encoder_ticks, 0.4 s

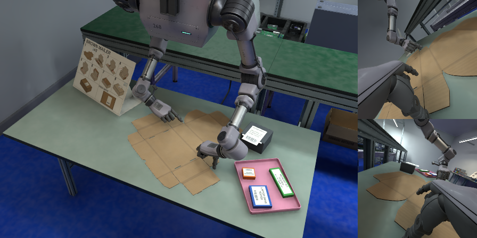R joints -49 -4 100 57 -71 -100, -46 -68 27, -27 34 -90, 30 92 26, 71, tips 16 -12 123, 26 104 124, 5 43 74, -11 40 66, -27 38 59. L joints -28 12 98 62 -86 -120, 128 191 25, 2 -26 -96, 32 91 -24, 71, tips 15 12 123, 26 -104 124, 5 -43 74, -11 -40 67, -27 -38 59. Torso joints 657. Base. Camera 1083 508 1112, -69 -33 -65, -44 90 1
1493,2006,3185,2697,1236,910,71,16,-12,123,26,104,124,5,43,74,-11,40,66,-27,38,59,1727,2187,3166,2749,1070,680,71,15,12,123,26,-104,124,5,-43,74,-11,-40,67,-27,-38,59,657,0,0,2048

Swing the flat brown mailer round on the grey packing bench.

1501,2007,3170,2700,1240,902,71,15,-12,123,26,104,124,5,43,75,-11,40,66,-27,37,60,1732,2183,3153,2745,1072,672,71,15,12,123,26,-104,124,5,-43,75,-11,-40,67,-27,-37,60,656,0,0,2048
